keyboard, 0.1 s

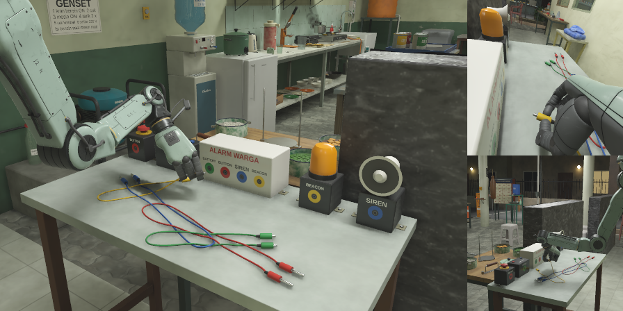R -106 475 1088, 31 93 17, 40 4 -92, 0, tips 22 42 128, 25 67 130, 8 52 80, -13 49 71. Base. Camera 524, 0 35 94, 100 0 0

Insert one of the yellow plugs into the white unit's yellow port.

> d17 r3 s13 k1 q3 thumb 1 2 -2 index 1 -2 -2 middle 0 1 -2 ring 0 0 -1
